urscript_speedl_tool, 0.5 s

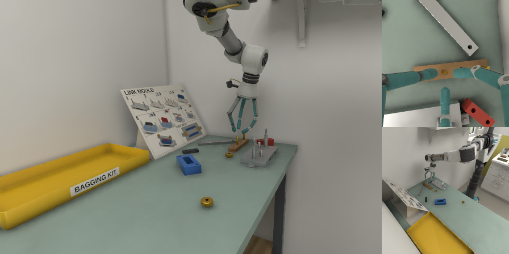R 190 224 922, -14 95 27, 92 2 39, 27, tips 0 -20 199, 17 10 199, -17 10 200. Base. Camera 309, -1 22 98, 100 4 0

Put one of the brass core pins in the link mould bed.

speedl(in_tool([0.001, 0.001, 0.063, -0.04, -0.51, 0.01]), a=5)
rq_move(216)
set_thumb([0.000, 0.000, 0.000])
set_index([0.000, 0.000, 0.000])
set_middle([0.000, 0.000, 0.000])
set_base([0.000, -0.001, 0.000])
